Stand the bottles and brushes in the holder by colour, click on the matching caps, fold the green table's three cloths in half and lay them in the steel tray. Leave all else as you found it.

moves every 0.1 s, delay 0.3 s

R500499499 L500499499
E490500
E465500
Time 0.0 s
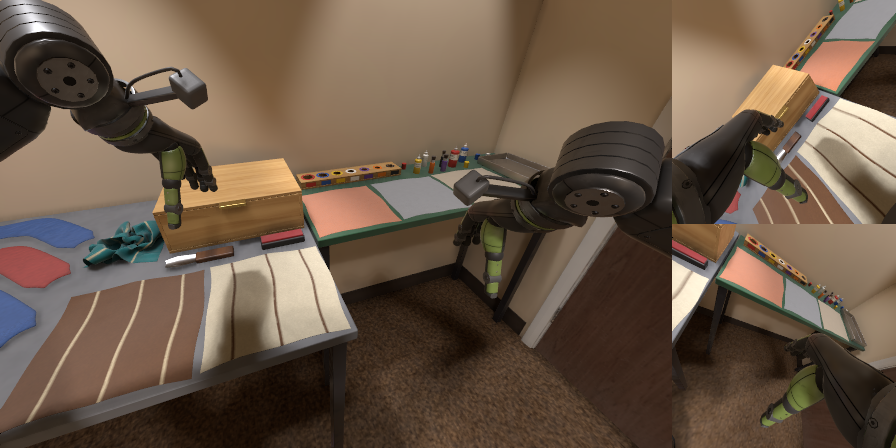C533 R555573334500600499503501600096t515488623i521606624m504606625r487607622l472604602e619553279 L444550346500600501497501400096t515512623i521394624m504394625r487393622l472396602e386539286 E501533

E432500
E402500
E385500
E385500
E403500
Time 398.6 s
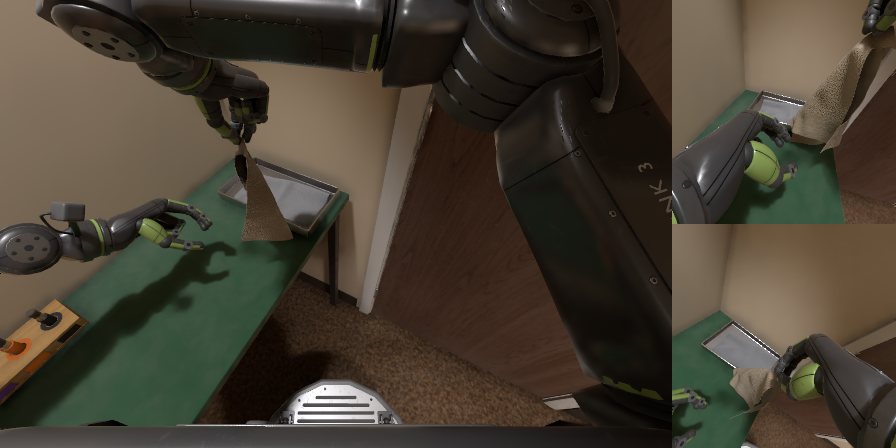C552 R461564341493600503536500593000t516546621i524555623m506558623r490543556l478542551e532521306 L434607328573568507505504400032t515476624i524430626m506430625r490460566l479461560e366552238 E500552

L508499498500494498500
L509499497500494498500
L509499497500493497500
L509499497500493497500
L510498497500492496500
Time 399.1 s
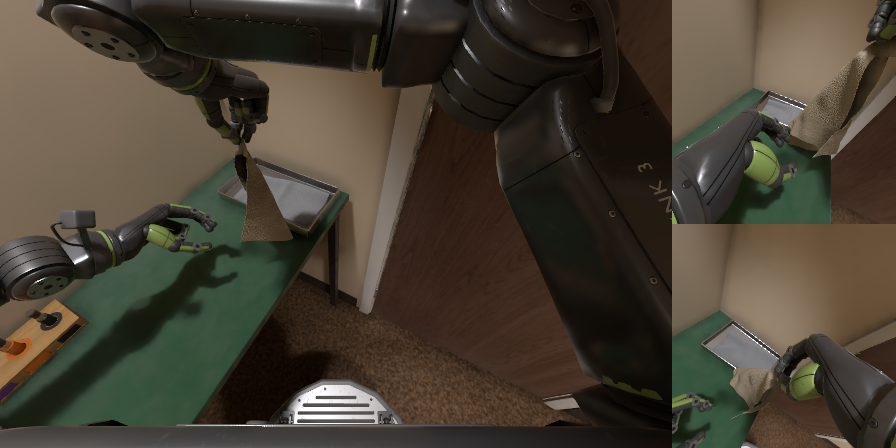C552 R461564341493600503536500593000t516546621i524555623m506558623r490543556l478542551e532521306 L438606327575564515518503402032t515476624i524430626m506430625r490460566l479461560e366551237 E500552

L512498497500489496500
L515498499500490496500
L516500501500494497500
L517502503
L518503504
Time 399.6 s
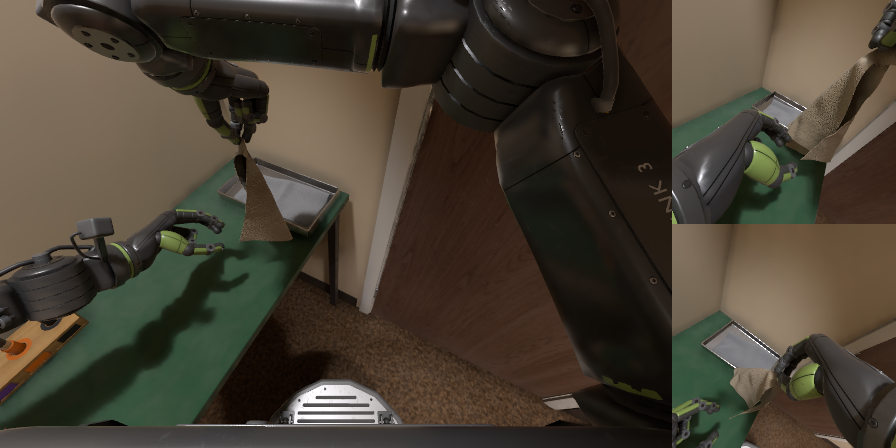C552 R461564341493600503536500593000t516546621i524555623m506558623r490543556l478542551e532521307 L444606326576559528534501406032t515476624i524430626m506430625r490460566l479461560e366553238 E500552

L518503504
L515502504
L512501503
L509501501
L506500500
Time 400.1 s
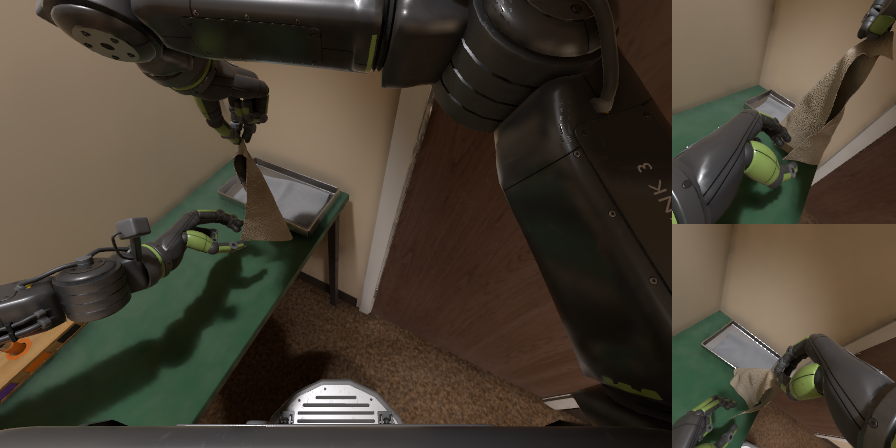C552 R461564341493600503536500593000t516546621i524555623m506558623r490543556l478542551e532521306 L453608329576557530537500407032t515476624i524430626m506430625r490460566l479461560e367558247 E500552

hold
hold
Li500502500m500502500
L502499499t500496501i500506500m500505500
L504499500m500505500e501498505
L505499500t500495500i500506500m500506500
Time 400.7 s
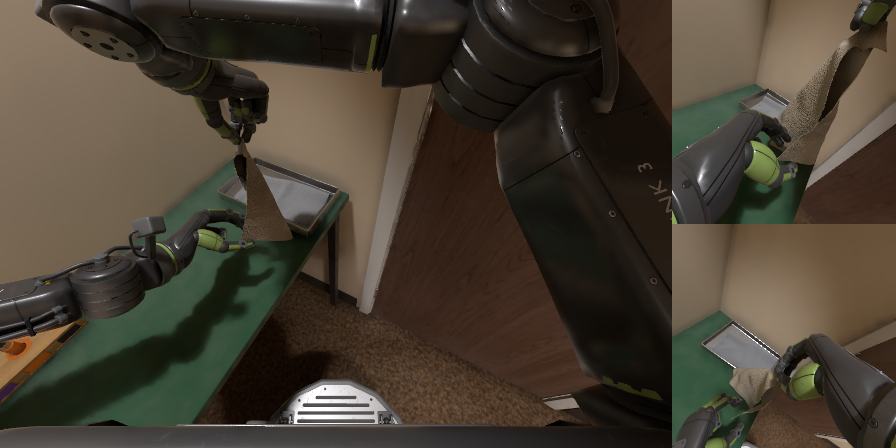C552 R461564341493600503536500593000t516546621i524555623m506558623r490543556l478542551e532521306 L456608330576557530537500407032t515476624i524430626m506430625r490460566l479461560e368560252 E500552

L504499500t500494500i500506500m500506500
Lt500494500i500506500m500506500
Lt500495500i500506500m500506500
Lt500494500i500506500m500506500
Lt500494500i500507500m500506500
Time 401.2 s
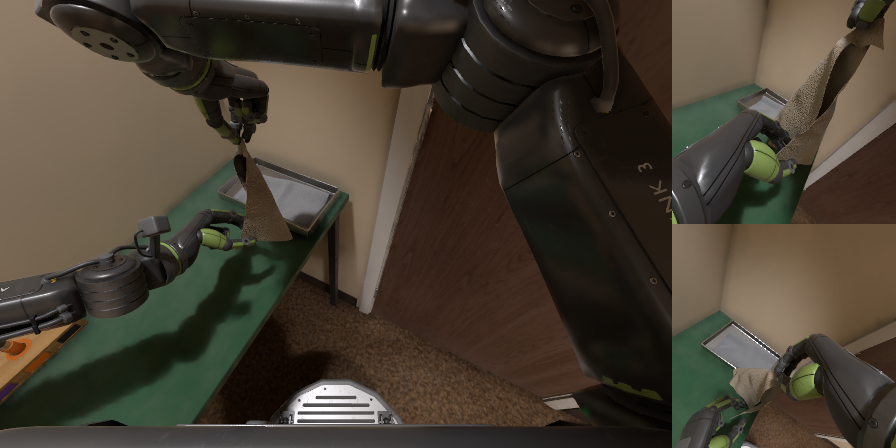C552 R461564341493600503536500593000t516546621i524555623m506558623r490543556l478542551e532521306 L457608330576557530537500407017t515470625i524439626m506438626r490460566l479461560e368560254 E500552

Lt500494500i500507500m500506500
Lt500494499m500505499
Lt500497499m500502499
Lt500493497i499505498m500503498r500500499l500500499
Lt500489496i498507497m499505497r500500497l500500497
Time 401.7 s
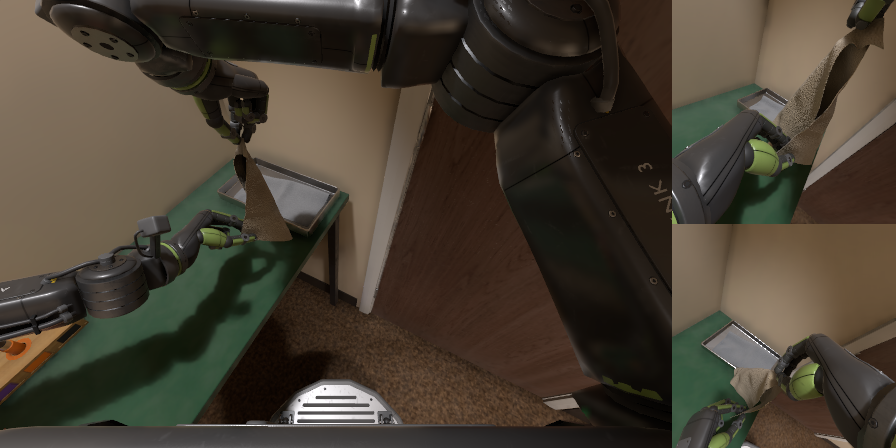C552 R461564341493600503536500593000t516546621i524555623m506558623r490543556l478542551e532521306 L457608330576557530537500407000t516462625i524448626m506447626r490460566l479461560e368560254 E500552

Lt501487495i498508497m499506497l501500497
Lt501487496r500500497
Lm500505498r500500497l501499497
hold
Lr500500497
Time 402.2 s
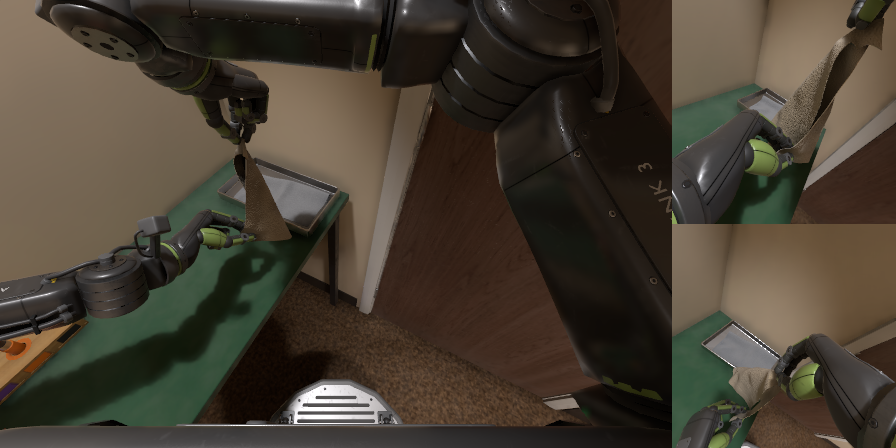C552 R461564341493600503536500593000t516546621i524555623m506558623r490543556l478542551e532521306 L457608330576557530537500407000t515460624i524450626m506449624r490460564l479461557e368560254 E500552

Lr500500497l500500498
Ll500500498
Lr500499497l500500498
Ll500499498
hold
Lr500499499l500499499
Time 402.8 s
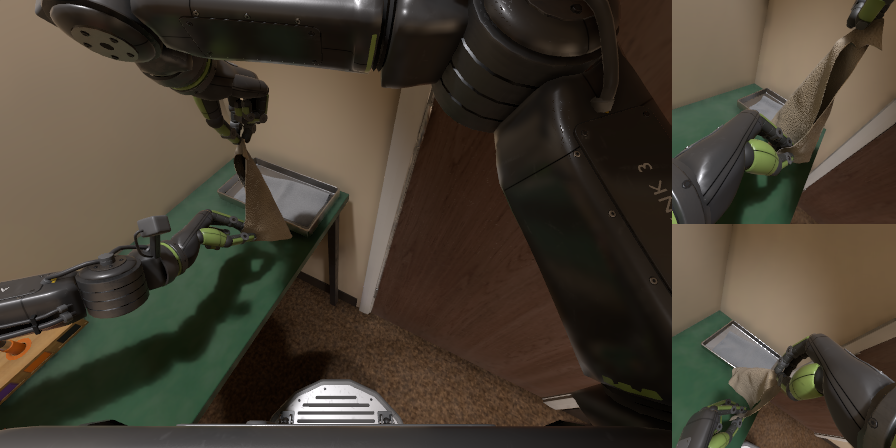C552 R461564341493600503536500593000t516546621i524555623m506558623r490543556l478542551e532521306 L457608330576557530537500407000t515460624i525449626m506449625r490460559l479460553e368560254 E500552

Ll500499499
Lr499499499
Lr499499499
Lr499498499
hold
Lr500499500
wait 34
R501499498 L496498501500502502500
Re500496498 L490497503501504505500
R502500497500499500500e501492497 L485496505501507507500
R503500496e502493497 L481495507501509508500
R502500496500499501500e502497499 L480494508502509508500
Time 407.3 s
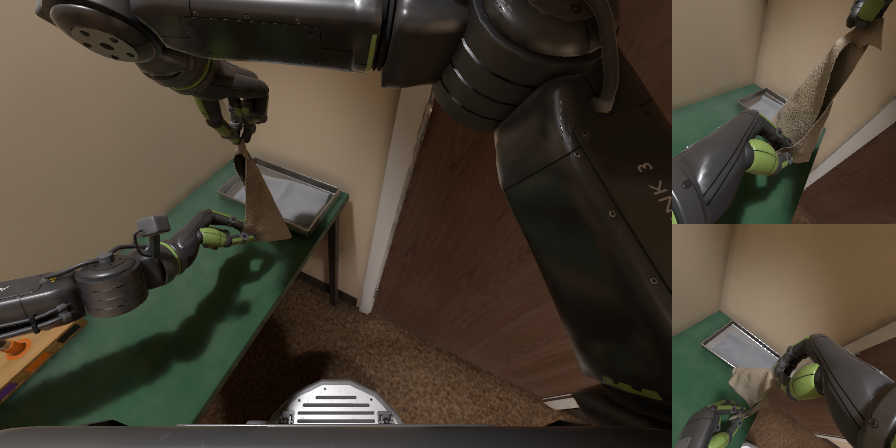C552 R461564341493600503536500593000t516546621i524555623m506558623r490543556l478542551e532521306 L456608330576558529536500407000t515460624i525450626m506449625r490457556l478458551e368559253 E500552

R502500497e501499500 L481493508502509509500
R503500497 L482492508502509509500
R503500497500499501500 L483492508502509509500
R502500497 L485491507502510509500
R502500496 L486491507502510509500
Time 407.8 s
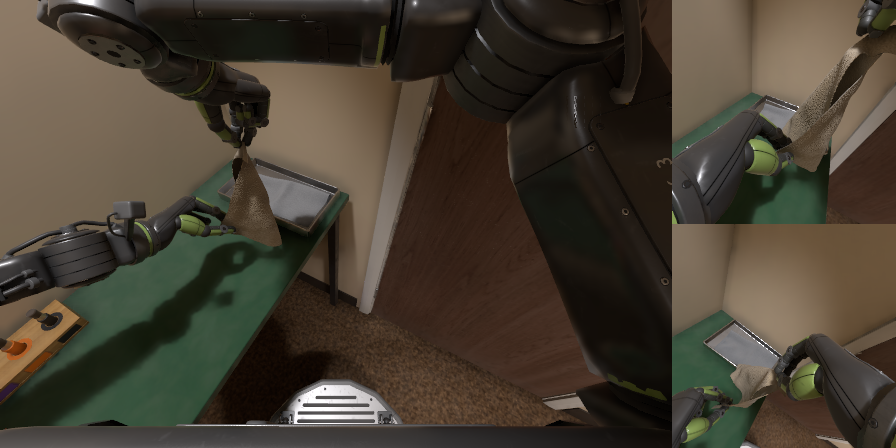C552 R461565340492600503535500594000t516546621i524555623m506558623r490543556l478542551e534518306 L446607334570569519520507402000t515460624i525449626m506449625r490457556l478458551e367555247 E500552

R502501496 L487490507502510509500
R502501497501499501500 L488489507502510509500
R502500497 L489488507502510509500
R503500496 L491488507502509509500
L491487507502509509500
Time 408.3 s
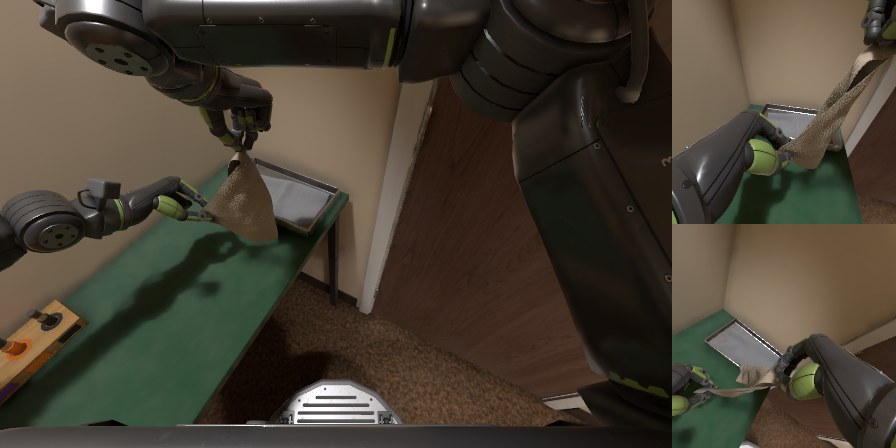C552 R462566338492600503534500594000t516546621i524555623m506558623r490543556l478542551e535518306 L436603338560579511501512401000t515460624i525449626m506449625r490457556l478458551e367554246 E500552

R502500497500499501500 L490486506501510509500
R502500496 L491485507501510509500
R502500496 L493485507502509509500
R502500497 L494484507502509509500
R502500497500499501500 L494484507502509508500
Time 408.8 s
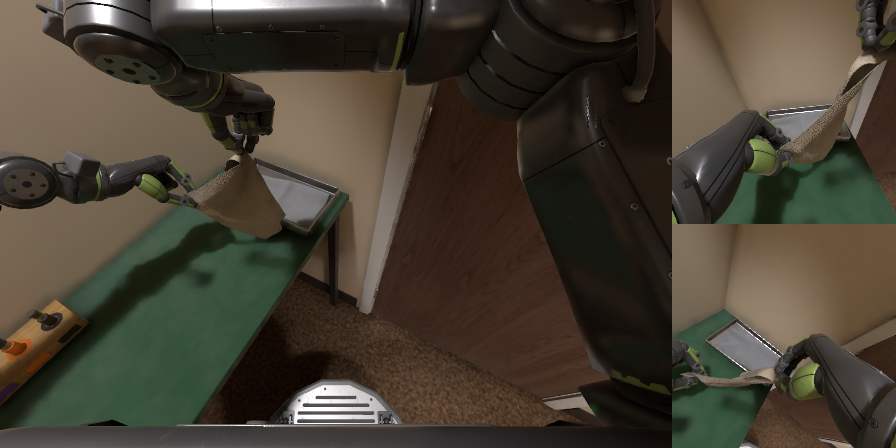C552 R462567337490599503532500595000t516546621i524555624m506558623r490543556l478542551e537519307 L429596343547588503481514403000t515460624i525449626m506449625r490457556l478458551e367552250 E500552

R503500496 L494483507502509509500
R503500496 L496482507502509509500
R502501497 L497480507502509509500
R502501497500499501500 L497481507501509509500
R502500496 L498480507502509509500
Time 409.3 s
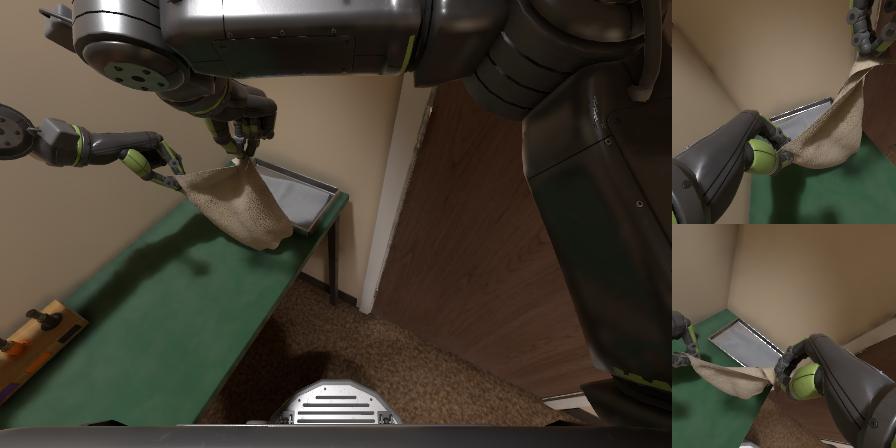C552 R463567336489599503531500595000t516546621i524555624m506558623r490543556l478542551e538519307 L424589347532595499462512408000t515460624i525449626m506449625r490457556l478458551e369550256 E500552

R502500497501499501500 L500479506502510509500
R502500497 L501477506502509509500e507487515
R503500496 L503477506502509509500
R502500496 L503478505501508508500
R502500497500499501500 L503481504501507506500
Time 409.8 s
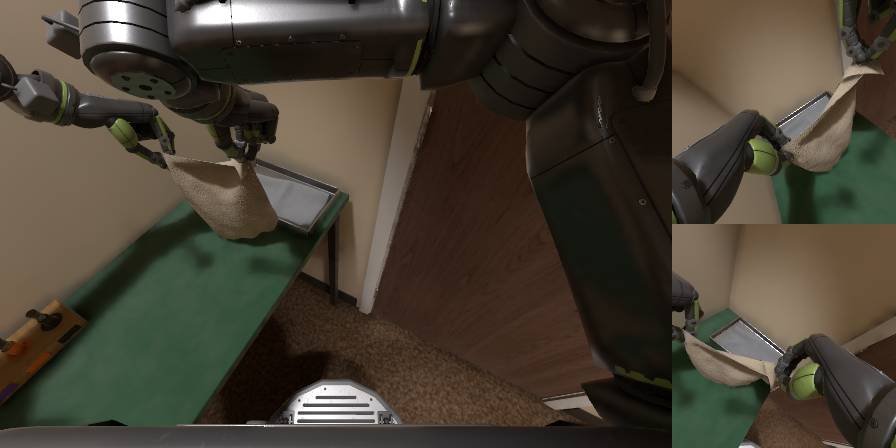C552 R463568335488599504530500595000t516546621i524555624m506558623r490543556l478542551e540519307 L422578351516599499445507417000t515459624i525449626m506448625r490457556l478458551e371546264 E500552

L503486503501505505500
L502490502501504504500
R501499498 L501494500
L501497499
R501499498i499498500
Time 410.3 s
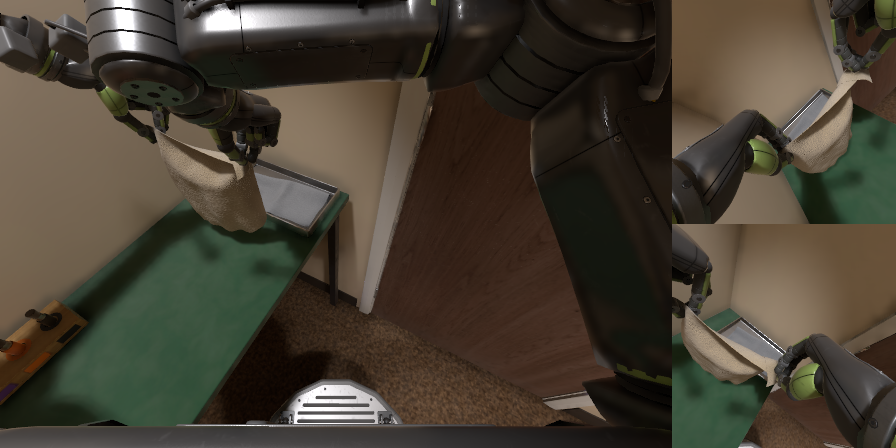C552 R464569334487599504529500596000t516546621i524555623m506558623r490543556l478542551e541519308 L422568354502600500433501426000t515459624i525449626m506448625r490457556l478458551e375540271 E500552

hold
hold
Ri499498499
Rm499497499
Ri500498499
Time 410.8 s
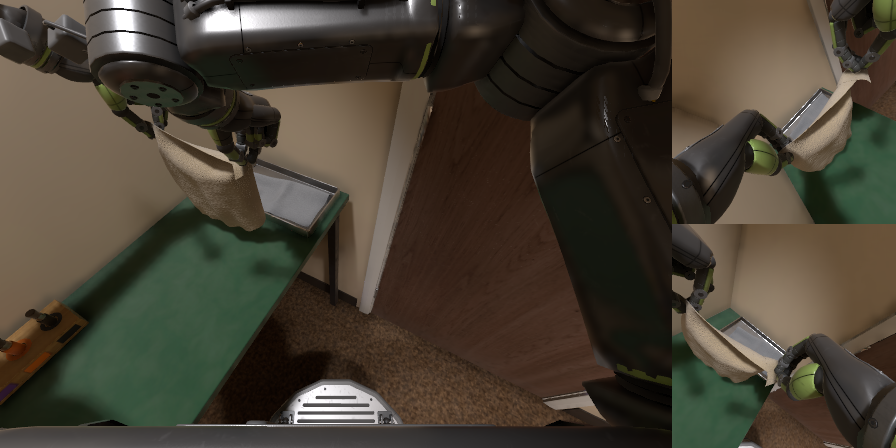C552 R464569333487599504529500596000t516547621i523554624m506558623r490543556l478542551e541519308 L422567354500600500432500427000t515459624i525449626m506448625r490457556l478458551e376539272 E500552

hold
hold
Rt501504499
hold
Rt500494504i500499502m501500503r500498510l501497509
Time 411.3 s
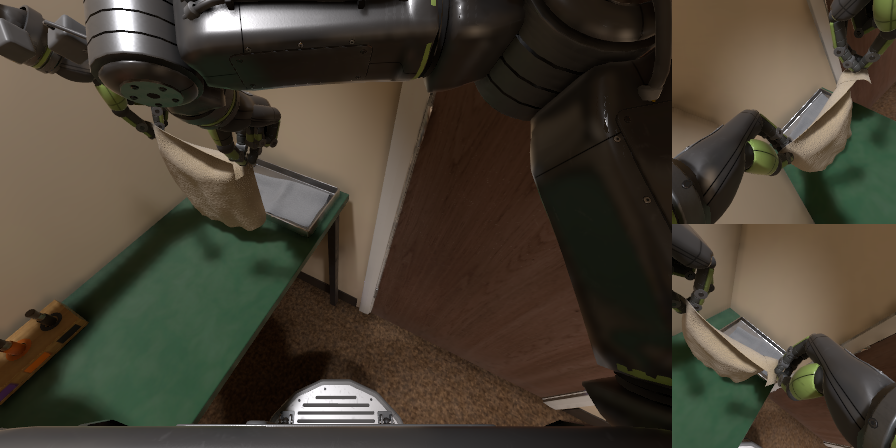C552 R464569333487599504529500596000t515547621i523555624m506557623r490543556l478542551e541519308 L422567354500600500432500427000t515459624i525449626m506448625r490457556l478458551e376539272 E500552

Rt500495504
Rt500497503i500497501m501498502
Ri500495500m500495500
Rt500501499i500498499m500499499
Rt501507497i499495498m499497498l500500499
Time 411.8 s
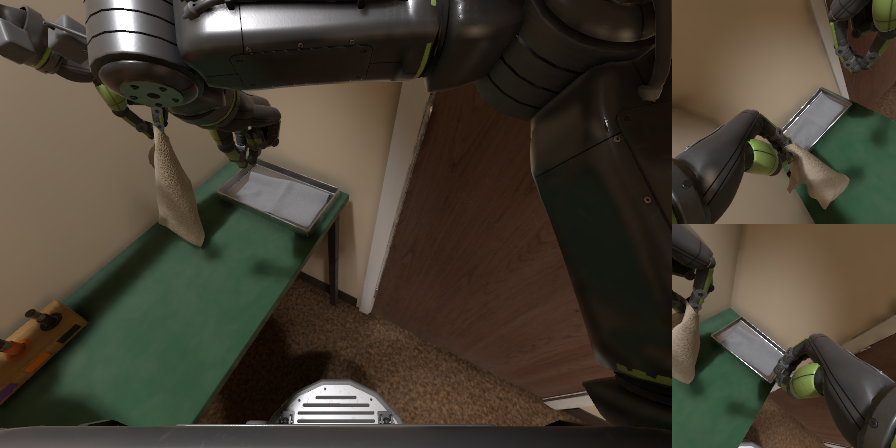C552 R464569333487599504529500596000t515543624i523555626m506557625r490540563l479539557e541519308 L422567354500600500432500427000t515459624i525450626m506448625r490457556l478458551e376539272 E500552

Rt501511496i499493497m499495498r500500497l500500497
Ri499496498l501500497
Rt501505499i500500499m500499500r500500497l501501497
Ri500501500r500500497l501501498
Rl500501498
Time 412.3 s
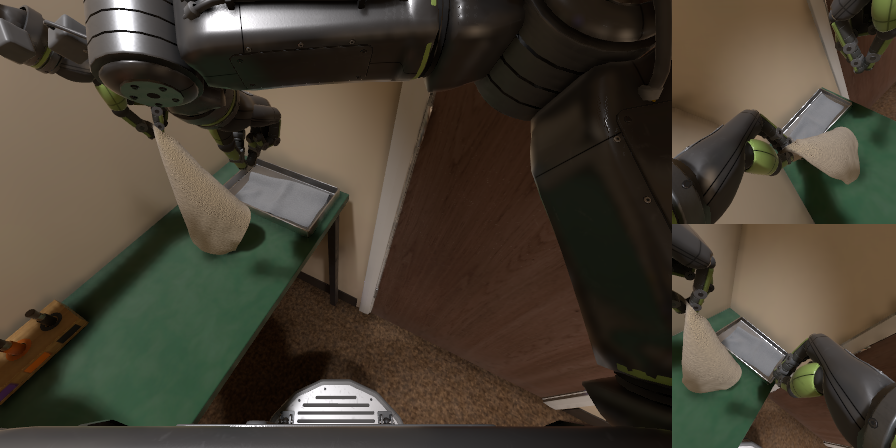C552 R464569333487599504529500596000t514543624i523549625m506553624r490541565l479539558e541519308 L422567354500600500432500427000t515459624i525450626m506448625r490457556l478458551e376539272 E500552

Rl500500499
Rr500501500
Rt501504499r500500501l500500501
hold
hold
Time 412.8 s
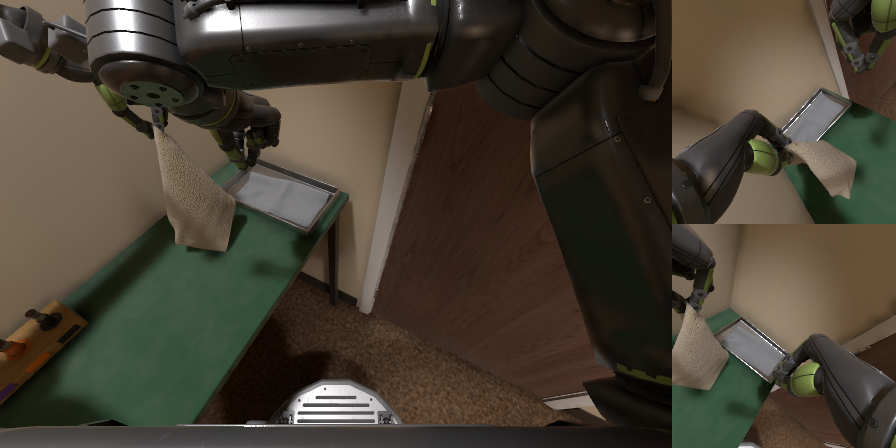C552 R464569333487599504529500596000t514542625i523549625m506553625r490541561l479540555e541519308 L422567354500600500432500427000t515459624i525450626m506449625r490457556l478458551e376539272 E500552

Ri501501500
Rt501504498
hold
Rl500500501
Rt501505499i500501500
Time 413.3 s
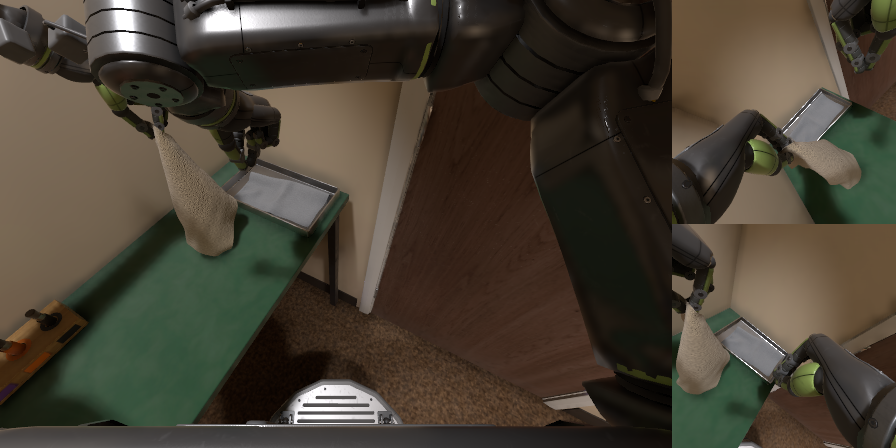C552 R464569333487599504529500596000t514542625i523549625m506553625r490541562l479540556e541519308 L422567354500600500432500427000t515459624i525450626m506449625r490457556l478458551e376539272 E500552

Rt501505499l501500500
Rl500500499
hold
hold
hold
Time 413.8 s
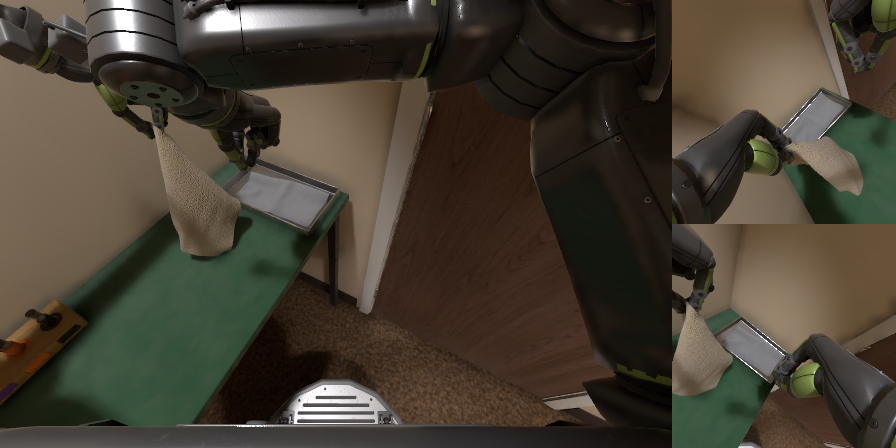C552 R464569333487599504529500596000t514542624i524548625m506552625r490541562l479540556e541519308 L422567354500600500432500427000t515459624i525450626m506449625r490457556l478458551e376539272 E500552

Rl501500500
hold
Rt501504499
hold
hold
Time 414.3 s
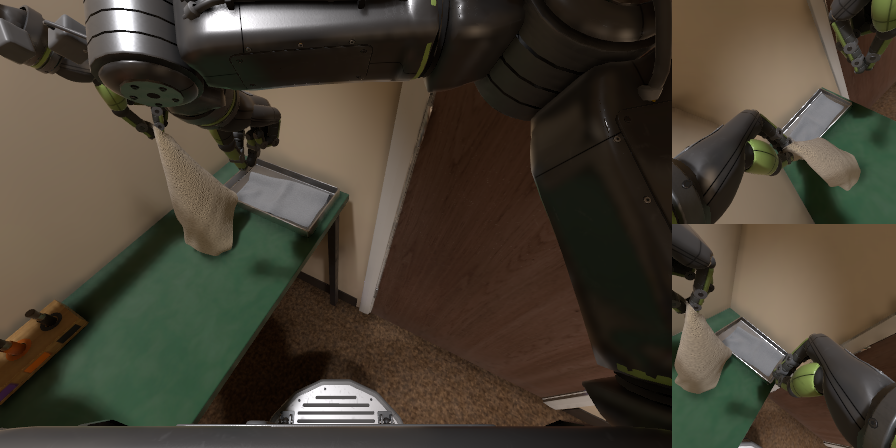C552 R464569333487599504529500596000t514542624i524549625m506552625r490541562l478540555e541519308 L422567354500600500432500427000t515459624i525450626m506449625r490457556l478458551e376539272 E500552

Rt501504498i500502500
Rl500500501
hold
Rt501505499i501501500l500501500
Rt501505499r500501499l500500499
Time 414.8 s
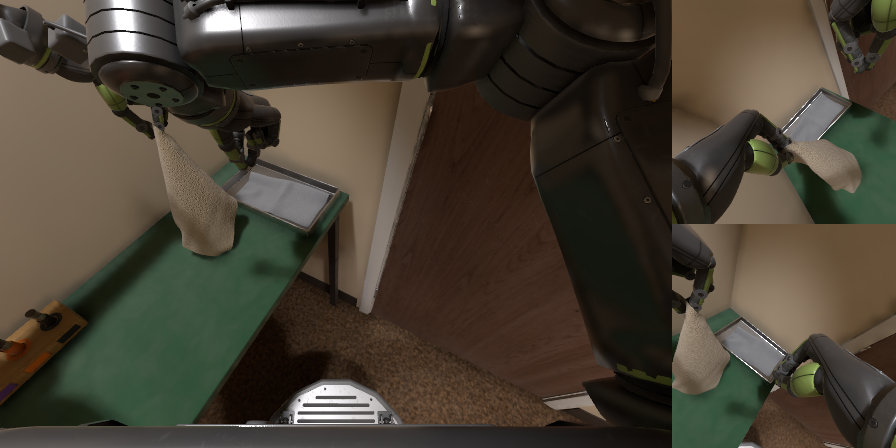C552 R464569333487599504529500596000t514542625i524549625m506552625r490541562l479540555e541519308 L422567354500600500432500427000t515459624i525450626m506449625r490457556l478458551e376539272 E500552

hold
Rt501504499
Ri500502500
Rr499500501
Rl500500501
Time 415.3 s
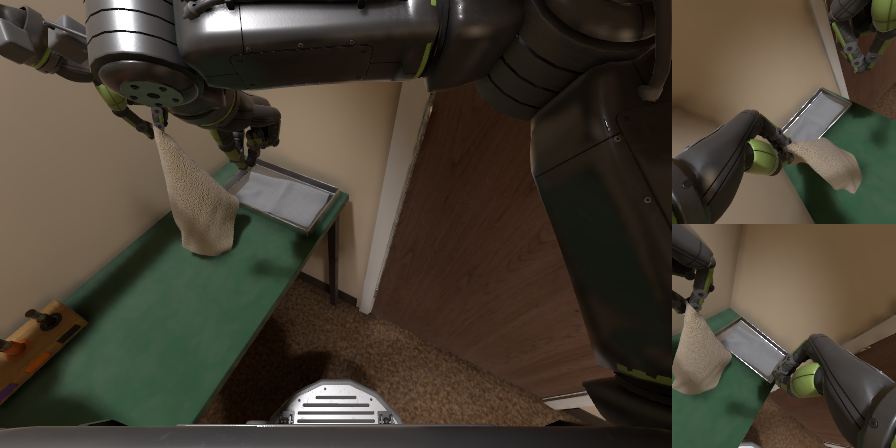C552 R464569333487599504529500596000t514542624i524549625m506552625r490541561l479540555e541519308 L422567354500600500432500427000t515459624i525450626m506449625r490457556l478458551e376539272 E500552

hold
hold
Ri501501500r500500499l501500500
Rl501500499
hold
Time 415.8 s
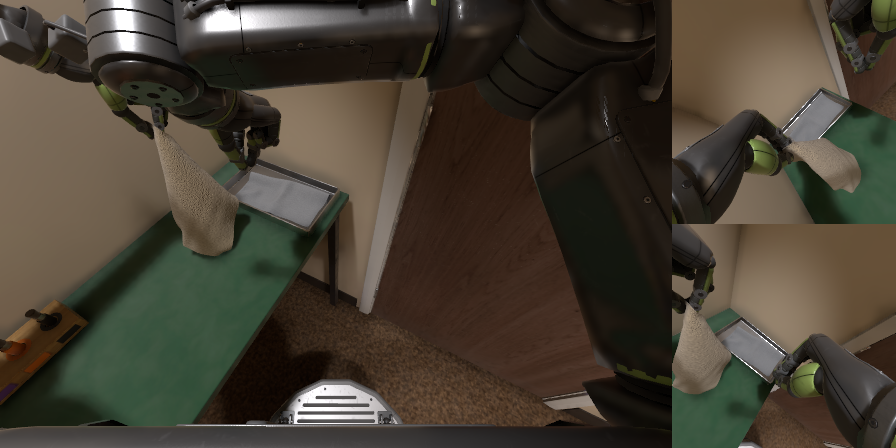C552 R464569333487599504529500596000t514542624i524549625m506552625r490541562l478540556e541519308 L422567354500600500432500427000t515459624i525450626m506449625r490457556l478458551e376539272 E500552

Ri500502500
Ri500502500r500500501l500500501
hold
hold
hold
